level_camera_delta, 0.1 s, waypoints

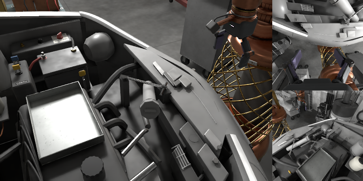R 281 417 600, 0 100 0, -44 0 90, 96. Camera 873, 0 68 73, 100 0 0

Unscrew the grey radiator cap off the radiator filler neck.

R485521496505496510500
